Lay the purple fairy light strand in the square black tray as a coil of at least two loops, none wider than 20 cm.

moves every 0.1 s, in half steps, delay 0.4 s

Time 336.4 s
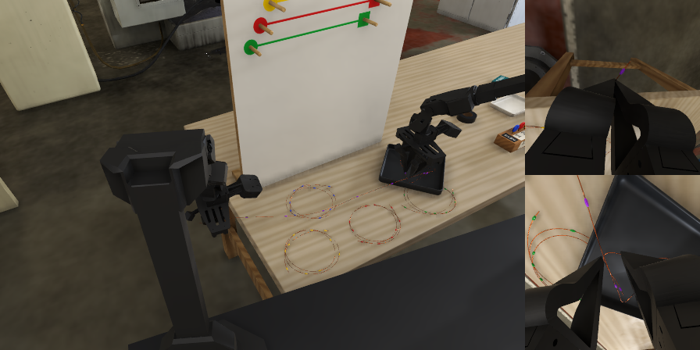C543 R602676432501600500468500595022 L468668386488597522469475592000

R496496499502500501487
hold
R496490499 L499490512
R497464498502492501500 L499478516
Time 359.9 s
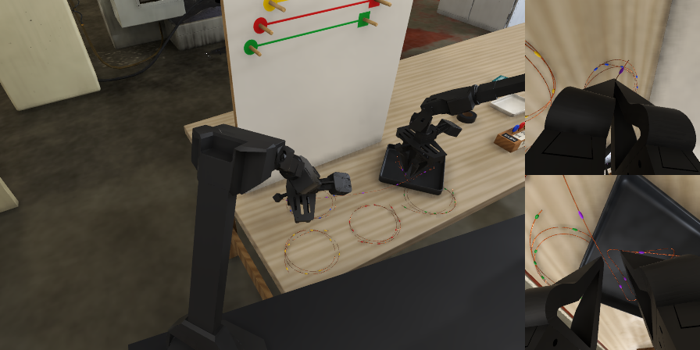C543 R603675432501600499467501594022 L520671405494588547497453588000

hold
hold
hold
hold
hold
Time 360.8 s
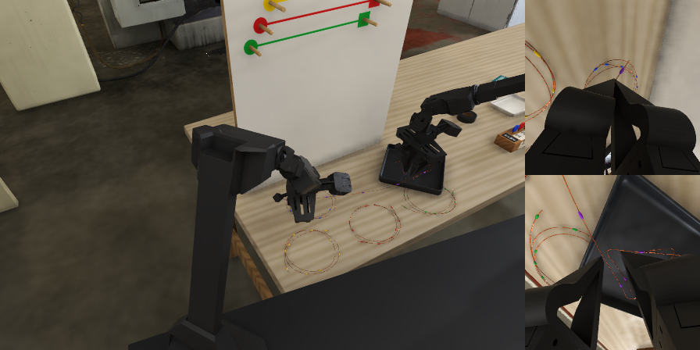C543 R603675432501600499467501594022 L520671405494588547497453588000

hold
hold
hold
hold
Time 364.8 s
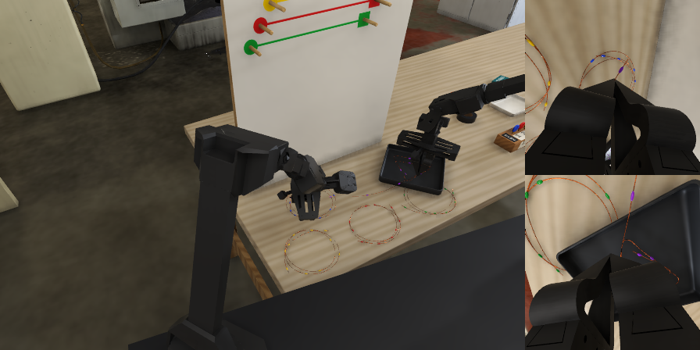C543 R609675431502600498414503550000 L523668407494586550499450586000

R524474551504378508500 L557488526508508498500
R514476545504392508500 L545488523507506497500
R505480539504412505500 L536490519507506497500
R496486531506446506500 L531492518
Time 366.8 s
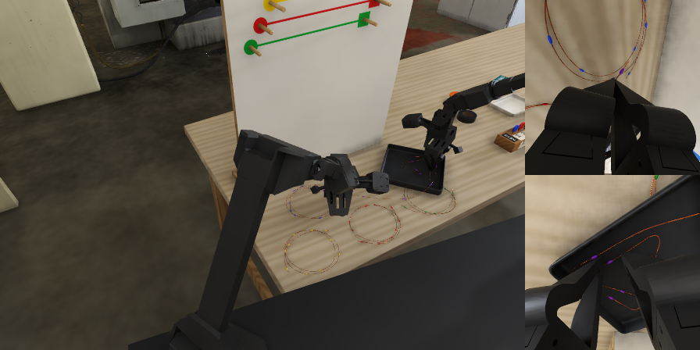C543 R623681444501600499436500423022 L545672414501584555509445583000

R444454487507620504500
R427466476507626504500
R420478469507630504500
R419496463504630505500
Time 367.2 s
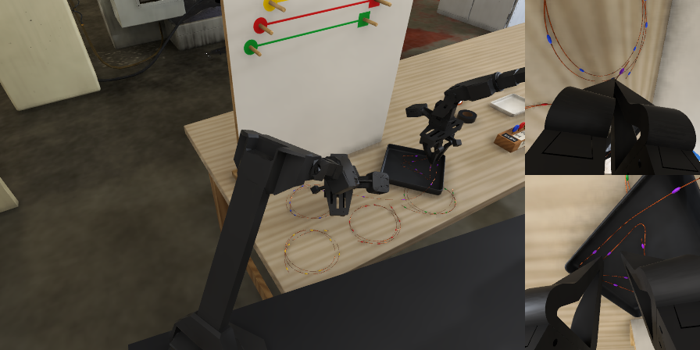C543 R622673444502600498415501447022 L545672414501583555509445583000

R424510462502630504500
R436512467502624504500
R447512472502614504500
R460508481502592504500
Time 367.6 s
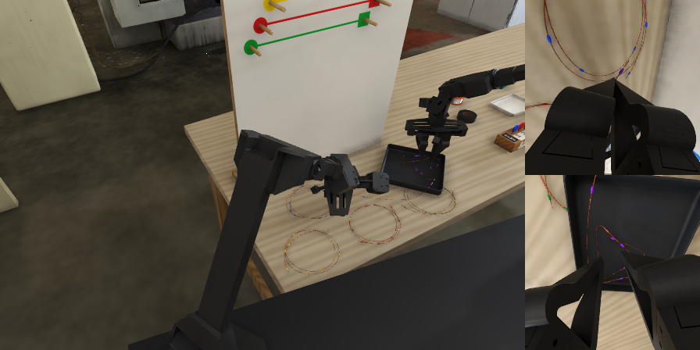C543 R614669440501600499402501518022 L545672414501583555509445583000

R472506488502566504500
R481500497502538504500
hold
hold
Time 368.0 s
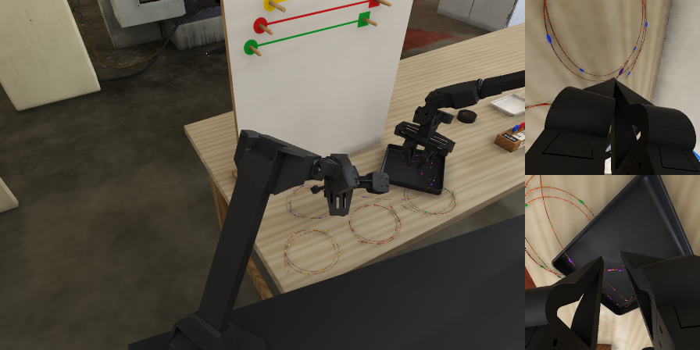C543 R605673434501600499440501580022 L545672414501583555509445583000

hold
hold
hold
hold
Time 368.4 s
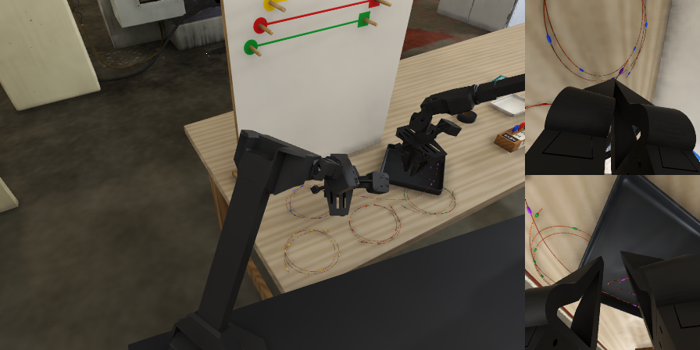C543 R603675432501600499466501594022 L545672414501583555509445583000

hold
hold
hold
hold
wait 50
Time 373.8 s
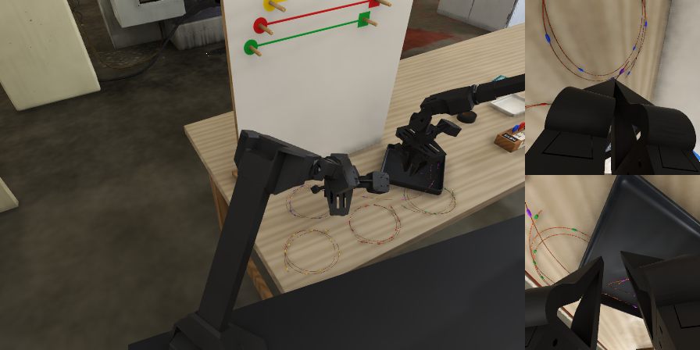C543 R602675432501600499466501594022 L545672414501583555509445583000

hold
hold
hold
hold
hold
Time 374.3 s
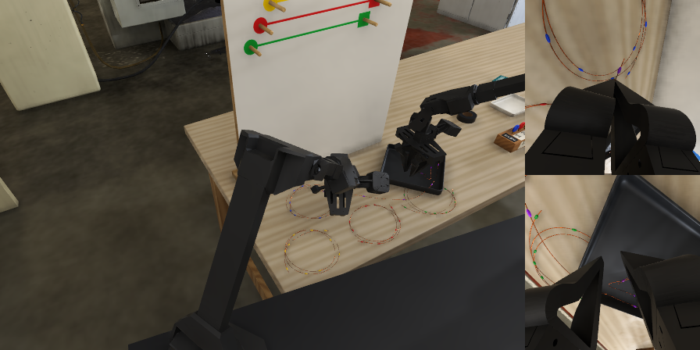C543 R602675432501600499466501594022 L545672414501583555509445583000

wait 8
L498484506
L491484503501498498500
L477484499499496497500
L461482494499494497500
L447476489499492497500
L441466487501490496500
L437462483501490496500
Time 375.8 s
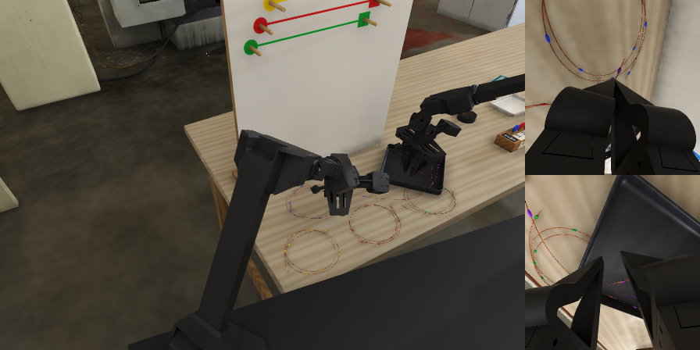C543 R602675432501600499466501594022 L545673414501583555509445583000

L436462481499488494500
L437466483499488494500
L441470487499488494500
L449472490501490496500
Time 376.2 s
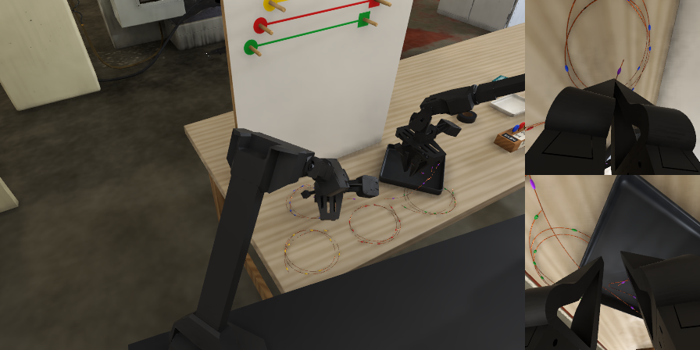C543 R602675432501600499466501594022 L537675411498586551506449586000

L459472492502492497500
L472472496502494497500
L483474501
hold
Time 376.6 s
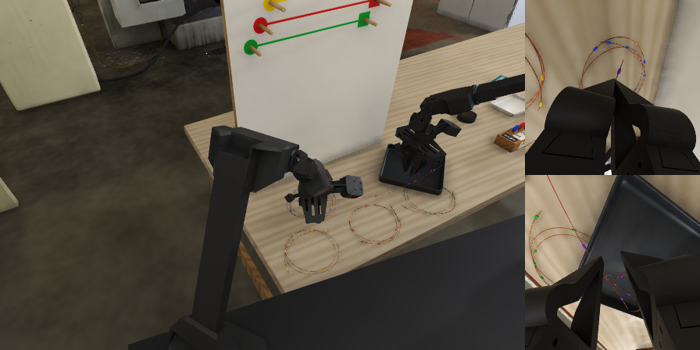C543 R602675432501600499466501594022 L526674407495588548501452588000

hold
hold
hold
hold
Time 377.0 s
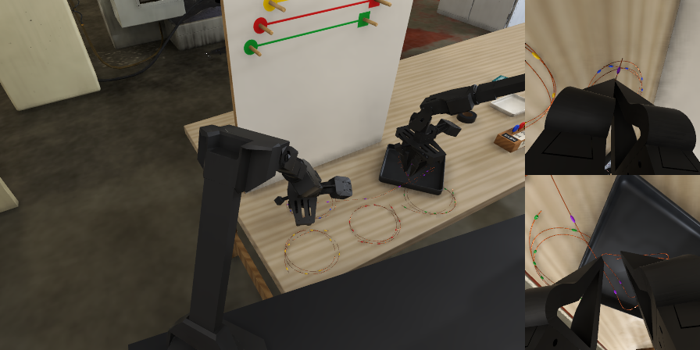C543 R602675432501600499466501594022 L520674405493589546498454589000

hold
hold
hold
hold
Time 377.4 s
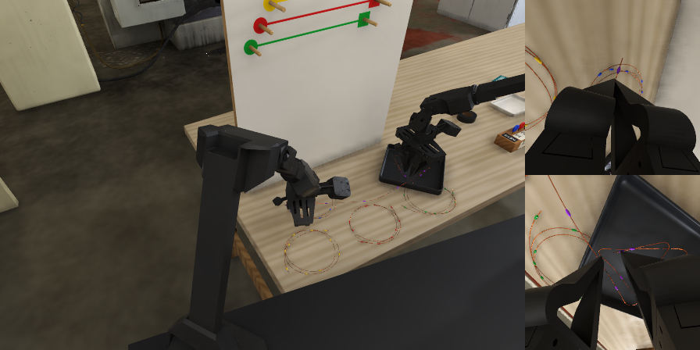C543 R602675432501600499466501594022 L519674405493589545497454589000

hold
hold
hold
hold
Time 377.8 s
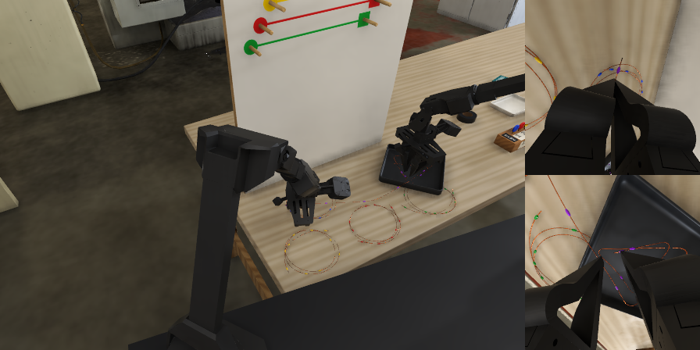C543 R602675432501600499466501594022 L519674405493589545497454589000

hold
hold
hold
hold
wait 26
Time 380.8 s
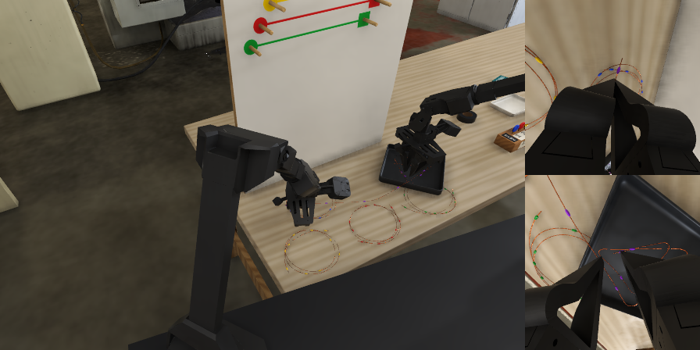C543 R602675432501600499466501594022 L519674405493589545497454589000

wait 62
R516484498502482504504
R538482494502464504500
R538482497502462504500
R520478506504474508500
R503494509
R494504508504496508496
R483504508504504505500 L506474516
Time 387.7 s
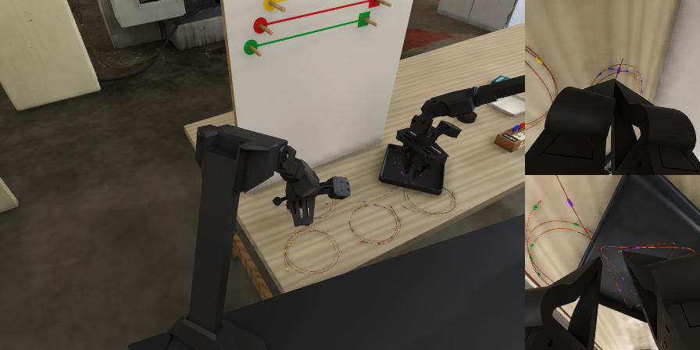C543 R605677431502600498458502591026 L519674405493589545497454589000

R476504508502512504500 L506474520508500496500
R467504510502516501500 L507474526
R461498508502516504500 L509474530509500497500
R468496505 L508476527
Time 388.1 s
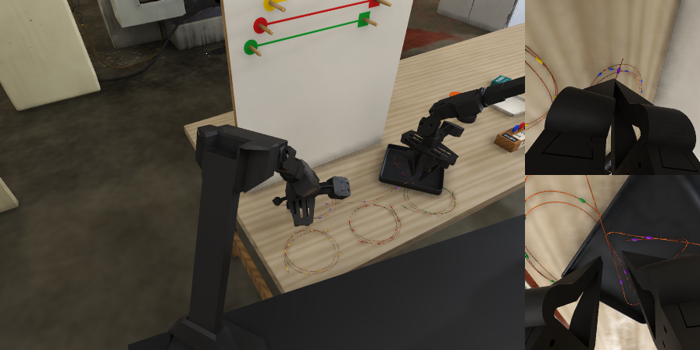C543 R608678431501600499448501585022 L519674405493589545497454589000

hold
R485490505
hold
hold
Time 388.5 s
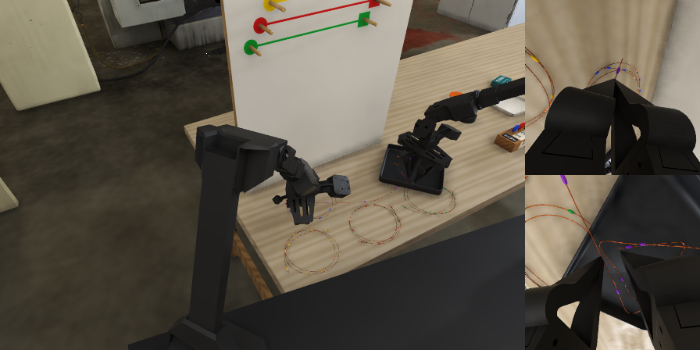C543 R606680432501600499455501589022 L519673406493588546497453588000

R491488503502502501500
hold
hold
hold
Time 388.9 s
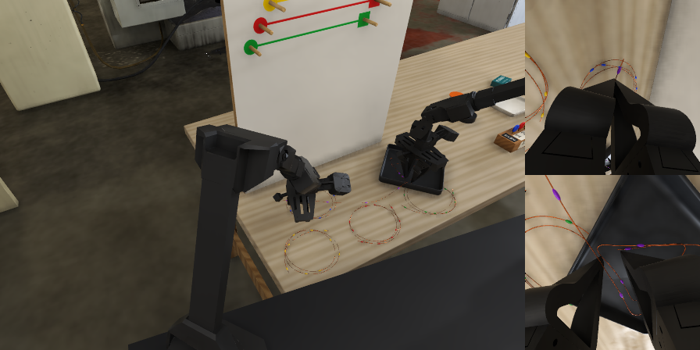C543 R604680432500600500456500590022 L520672407494588547497452588000

hold
hold
hold
hold
hold
hold
hold
L504488512
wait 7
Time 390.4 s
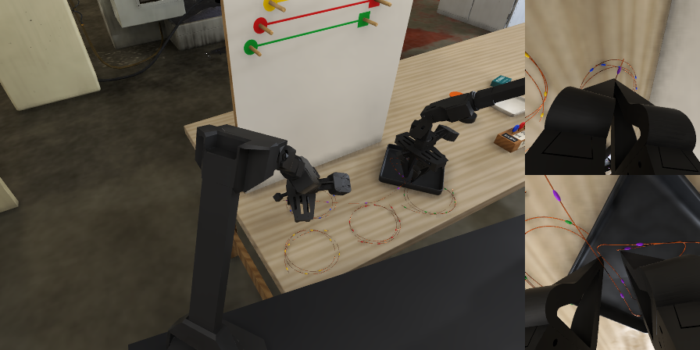C543 R604680432501600500457501590022 L520672407494588548497452588000

hold
hold
hold
hold
hold
hold
R491490503
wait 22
R484490506502492504490
R478492507502484504490
R478490507502484504490
R482490505501490503494
R486488503501496503495
hold
hold
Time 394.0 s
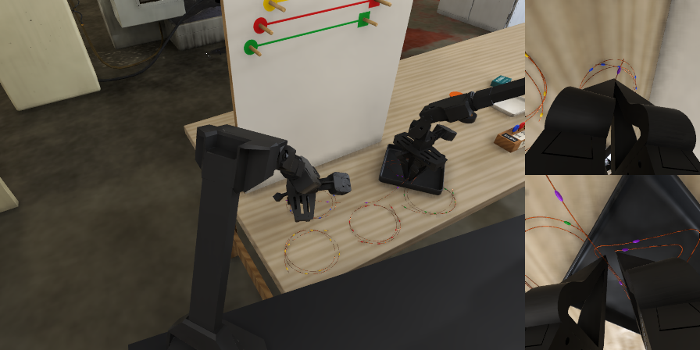C543 R603681432501600500453500588012 L520672407494588548497452588000

hold
hold
hold
hold
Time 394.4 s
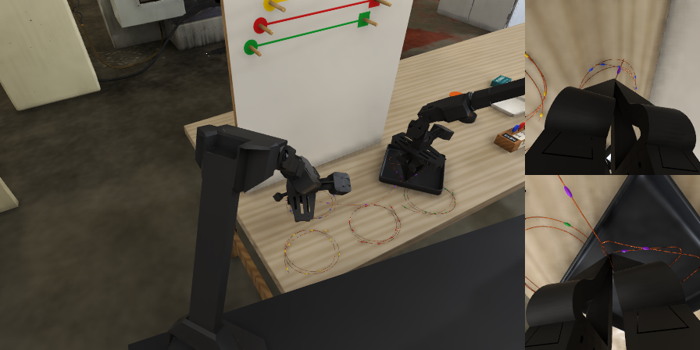C543 R602681432501600499451501587001 L520672407494588548497452588000

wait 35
L503488509
hold
hold
hold
hold
R491484503 L503486507
R493458503502494504500 L495472497
R499434502502482504500 L490460486506498499500
R506426502502450504500 L496454488
R515430503503418507500 L512454501509500497500
R532452507503394507500 L534464513509504497500
R546466514503386507500 L552470523511508498500
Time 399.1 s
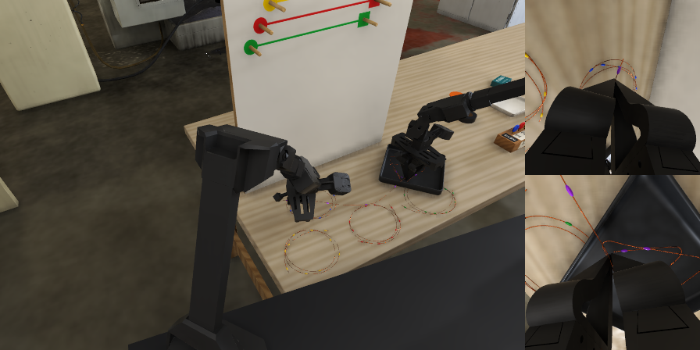C543 R603681432502600499449502586001 L520672407493588547498453588000

R554472524503384507500 L567470532511510498500
R556472535503384507500 L572480536511512498500
R555472544503384507500 L573488534510512499500
R550472552504384508500 L571490535511510498500
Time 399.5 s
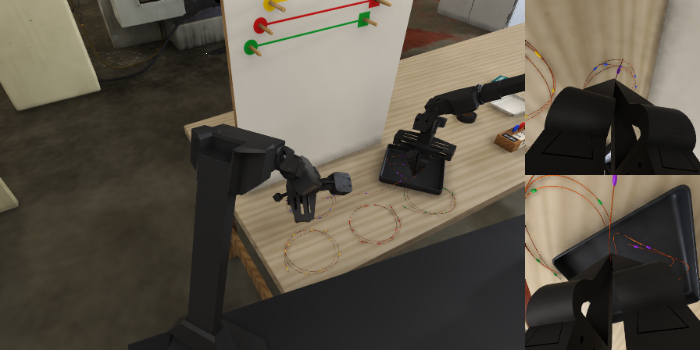C543 R607675431502600498415503553001 L520669405494587548497451587000

R541474558504384508500 L563490535510508499500
R532476560504388508500 L555488534510508499500
R521478555504402505500 L541488529
R514482548504420505500 L530490524506504499500
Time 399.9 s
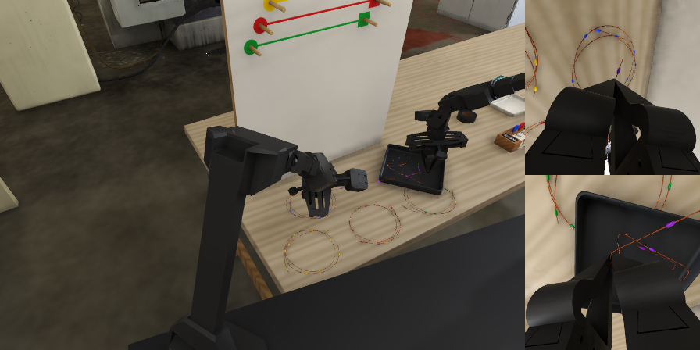C543 R616675435502600498401502485001 L531668409497585552503448585000

R506488538504450505500 L518492519
R505500525503478502500 L515494517504502498500
R504510519503504502500 L513498516
R503514517503518502500 L513500516
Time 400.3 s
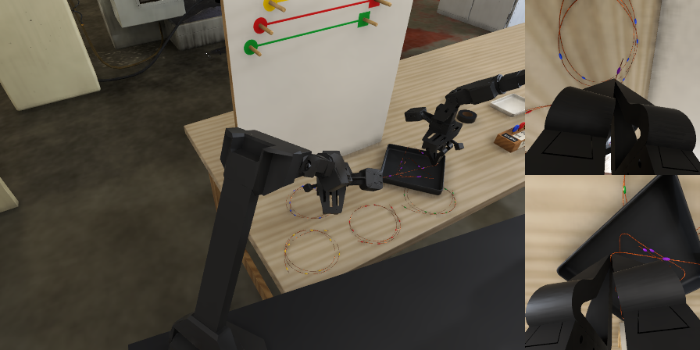C543 R622674441501600499430500429001 L540668412500583555507445583000

R503518517503520502500 L514498514
R504518512503518502500 L514496512
R503518509 L512494510504502498500
R503516507502506501521 L511494509501502498500
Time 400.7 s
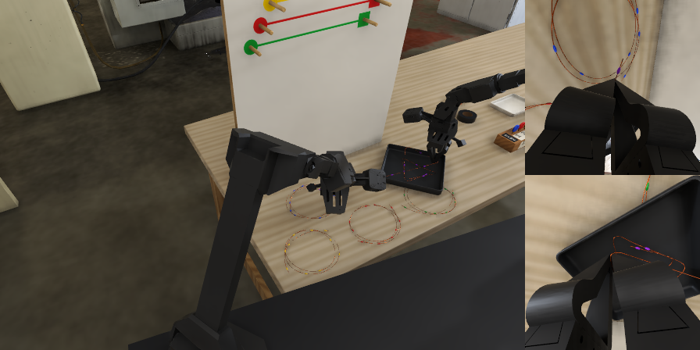C543 R623675443501600499440500420001 L542670413500583555508445583000

hold
hold
R498498506
R498490506502504501500
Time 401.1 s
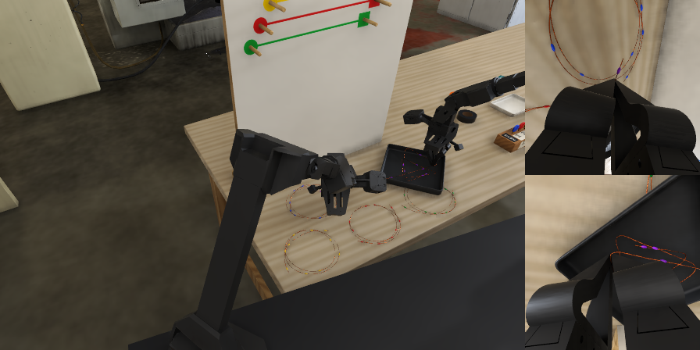C543 R623679444500600500433500426002 L543672414500583555508445583000

R493454507502516501500
R488418507502534501500
R482402510504562505500
R472404510507584507500
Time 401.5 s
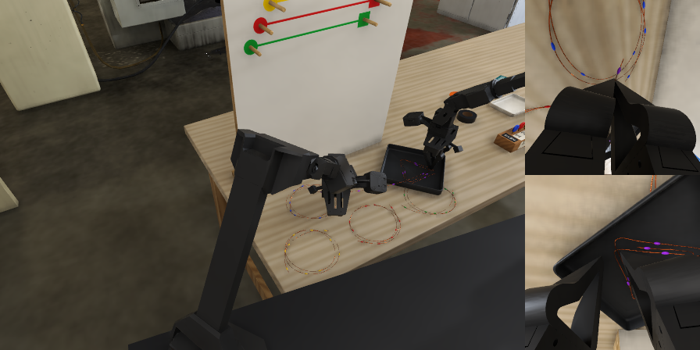C543 R623680444500600500433500426022 L543672414500584554508446584000

R460430500508606506500
R445454485507618504500
R427466473507624504500
R418478465507626504500
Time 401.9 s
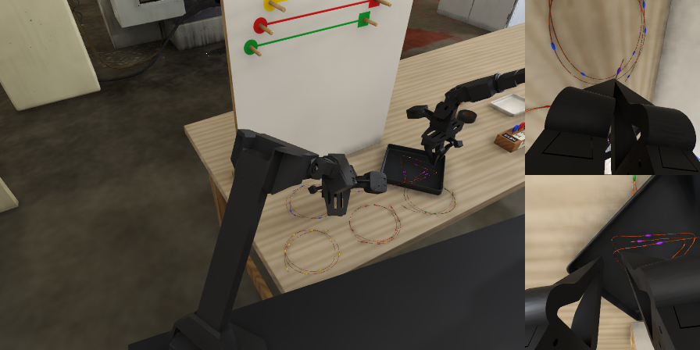C543 R624674444502600498417501444022 L543672414500584554508446584000

R418494460505626503500
R423508461502626504500
R434512466502620504500
R447510472502612504500
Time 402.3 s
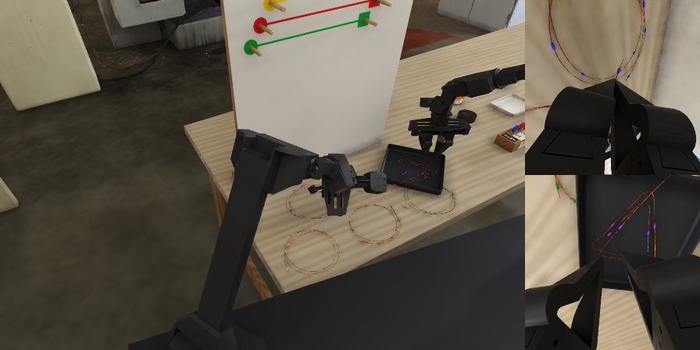C543 R617669441501600499401501511022 L543672414500584554508446584000

R460508481502590504500
R471504490502566504500
R481500497502538504500
hold
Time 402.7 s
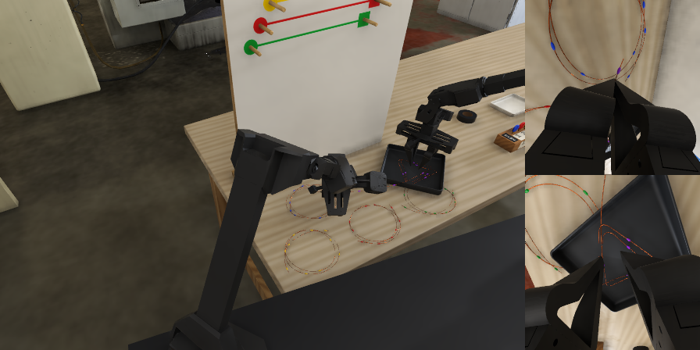C543 R606672435501600499434501575022 L543672414500584554508446584000

hold
R488490504
hold
hold
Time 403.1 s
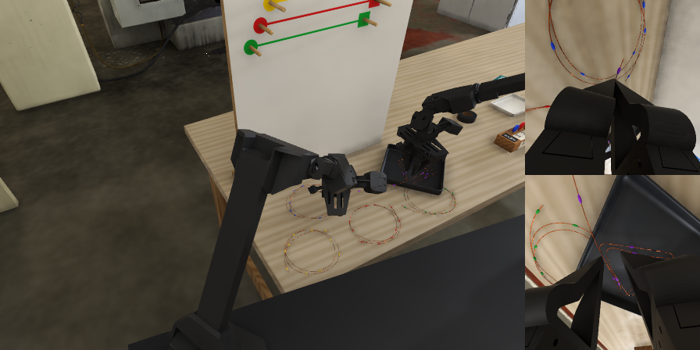C543 R603674432501600499466501594022 L543672414500584554508446584000

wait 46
L503486509504500498500
hold
hold
hold
hold
hold
hold
hold
hold
hold
hold
hold
hold
hold
hold
hold
hold
hold
hold
hold
hold
hold
hold
hold
hold
hold
hold
hold
hold
hold
R511488498502490504504
R527490492502482504500
R529490493502480504500
R513484502
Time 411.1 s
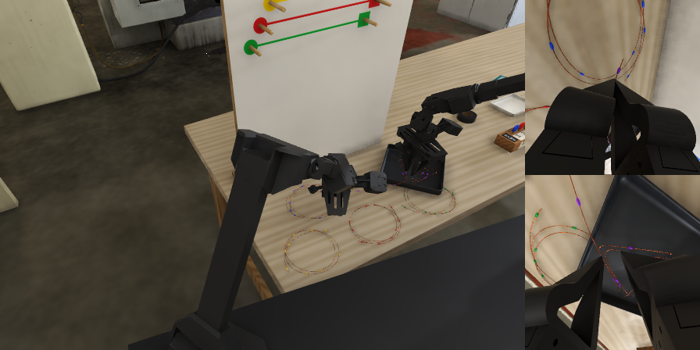C543 R603674432501600499467501594022 L543672414500584555508446583000

R497490508504494508500
R489500509504498508496
R479504510504500505500
R473506508502504504500
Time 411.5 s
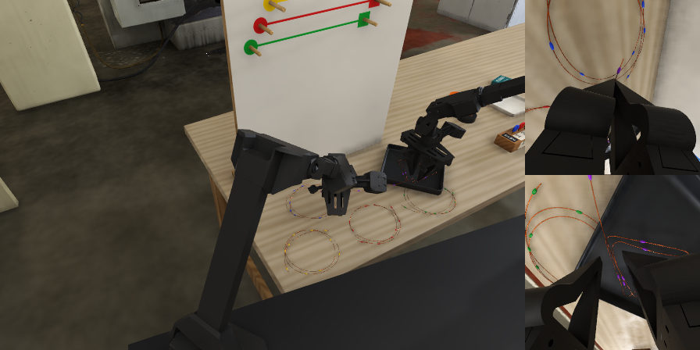C543 R607677430502600498458502591026 L543672414500584555508446583000

R466506508
R461500508502504504500
R468496505
R476494503
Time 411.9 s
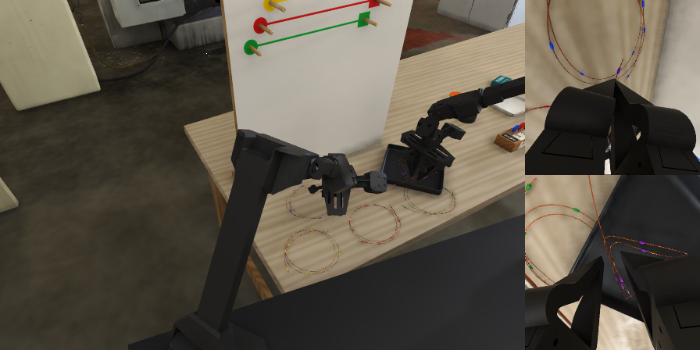C543 R607679431501600499458501591022 L543672414500584555508446583000

hold
hold
hold
hold
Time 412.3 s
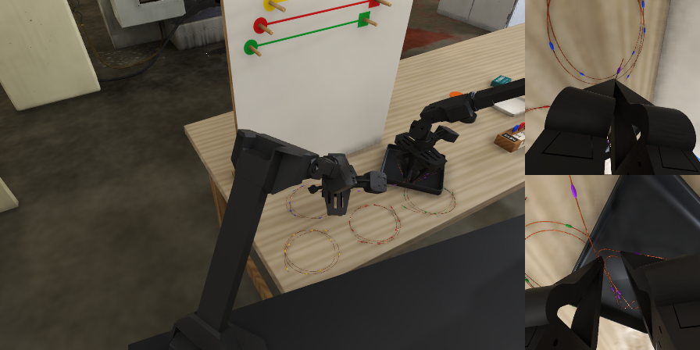C543 R603681432501600500460500592022 L543672414500584555508446583000

hold
hold
hold
hold
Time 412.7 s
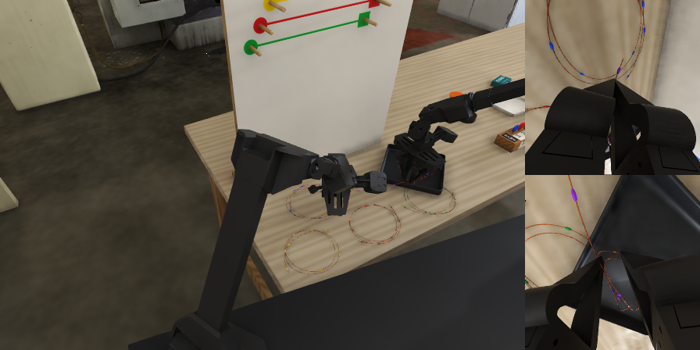C543 R603681432501600500460501592022 L543672414500584555508446583000

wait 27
R489478502501502503490
R489470502501502503490
R488468504502500504494
R485468505502500504494
R484470506
hold
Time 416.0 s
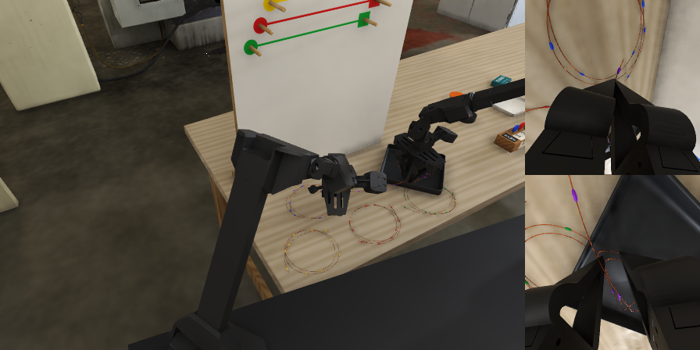C543 R603681432501600500460501592012 L543672414500584555508446583000

hold
hold
hold
hold
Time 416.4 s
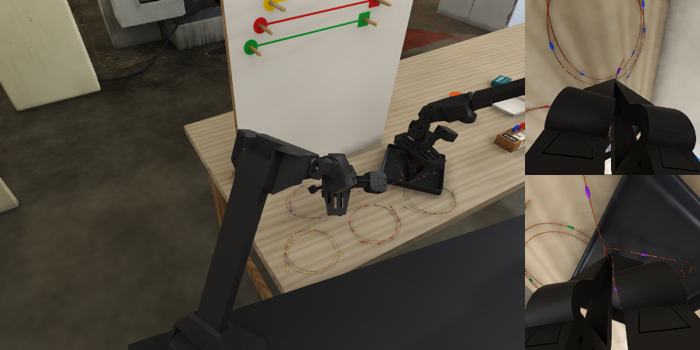C543 R603680431502600498460502592001 L543672414500584555508446583000

hold
hold
hold
hold
hold
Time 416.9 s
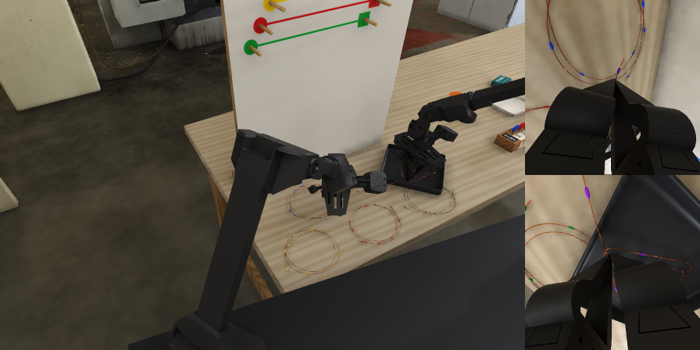C543 R603680431502600498460502592001 L543672414500584555508446583000

hold
hold
hold
hold
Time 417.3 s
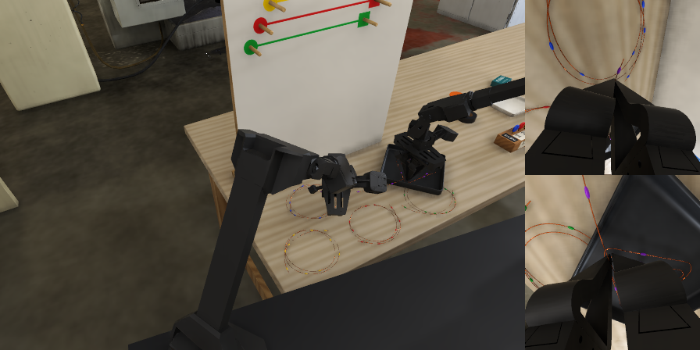C543 R603680431502600498460502592001 L543672414500584555508446583000

hold
hold
hold
hold
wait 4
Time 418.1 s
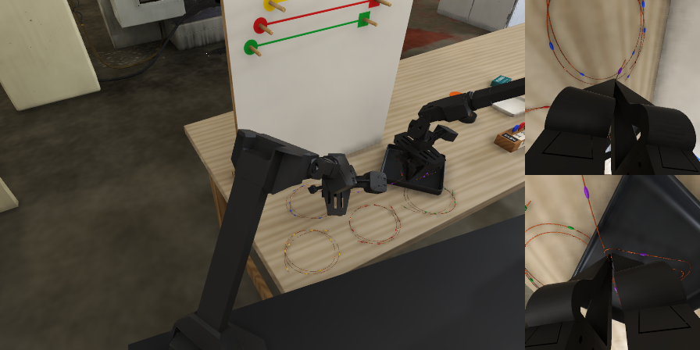C543 R603680431502600498460502592001 L543672414500584555508446583000

hold
hold
hold
hold
